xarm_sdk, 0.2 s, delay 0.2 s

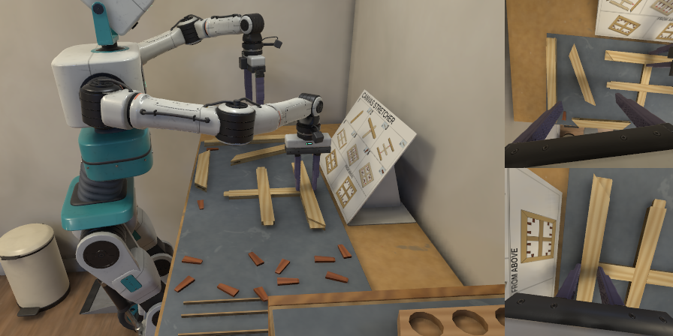R 580 -204 38, 0 0 -100, -97 24 0, 39. L 500 80 230, 0 0 -100, 0 -100 0, 128. Base. Camera 162 -1144 613, 23 86 -45, 96 -27 -3
right.set_servo_cartesian([579.8, -204.1, 38.2, 180.0, 0.1, -103.7])
right.set_gripper_position(261)
left.set_servo_cartesian([499.8, 80.0, 229.9, 180.0, 0.0, 0.1])
left.set_gripper_position(850)
base.move(0.0, 0.0, 0.0)

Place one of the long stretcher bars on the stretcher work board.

right.set_servo_cartesian([579.7, -204.1, 38.2, 179.9, 0.1, -103.7])
right.set_gripper_position(417)
left.set_gripper_position(475)
base.move(-0.3, 0.0, 0.0)
